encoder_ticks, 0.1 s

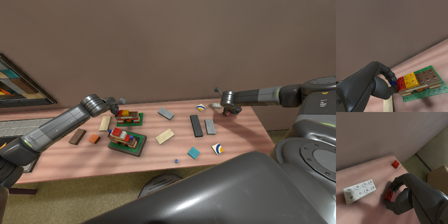R joints 73 71 -116 91 -137 68 -48, 361 -555 15, 0 0 -100, 8 -100 0, 26, tips 15 26 124, 24 67 125, 6 67 125, -10 41 61, -21 39 56. L joints 60 34 -77 94 32 -65 61, 542 115 109, 3 -1 -100, -100 9 -3, 9, tips 15 -35 124, 24 -58 125, 6 -60 125, -10 -40 59, -22 -41 53. Torso joints 380. Base. Head -20 54. Camera 60 -27 663, 55 -20 -81, -34 -94 0
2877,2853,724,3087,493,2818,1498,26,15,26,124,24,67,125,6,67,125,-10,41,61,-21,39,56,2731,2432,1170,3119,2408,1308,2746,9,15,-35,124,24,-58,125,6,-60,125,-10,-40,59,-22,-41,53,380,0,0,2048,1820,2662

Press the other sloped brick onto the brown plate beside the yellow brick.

2877,2853,724,3086,493,2818,1497,12,17,46,119,23,58,123,6,57,122,-10,42,58,-20,39,55,2731,2432,1170,3119,2410,1307,2744,11,15,-34,124,24,-59,125,6,-62,125,-10,-40,60,-21,-41,53,380,0,0,2048,1820,2662
